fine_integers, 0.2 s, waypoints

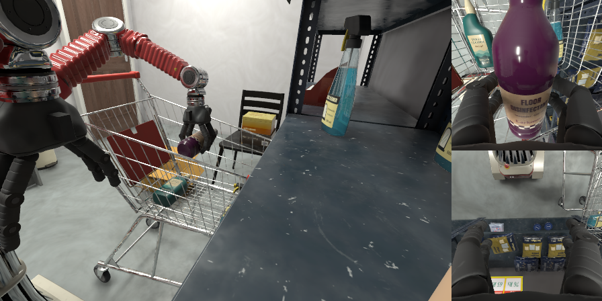R 464 82 864, -1 0 -100, 0 100 0, 126, tips 18 -74 147, 18 74 147, -18 74 147, -18 -74 147. L 427 549 760, 10 -11 -99, 99 -10 11, 39, tips 18 27 144, 18 -28 145, -18 -30 145, -18 29 145. Camera 776 -71 1067, -34 85 -41, 92 38 3
46450,8222,86370,-7,-31350,73,12610,1842,-7383,14668,1842,7364,14674,-1842,7364,14674,-1842,-7365,14673,42697,54858,75959,22196,20014,-14,3879,1850,2718,14390,1842,-2761,14519,-1842,-3004,14547,-1842,2882,14490

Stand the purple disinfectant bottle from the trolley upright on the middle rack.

46410,8202,86403,-6,-31362,57,12610,1842,-7381,14669,1842,7362,14675,-1842,7362,14674,-1842,-7362,14674,43043,54600,80923,23223,18493,1566,2415,1847,114,13394,1842,1643,12218,-1842,1689,12149,-1842,-1453,12421
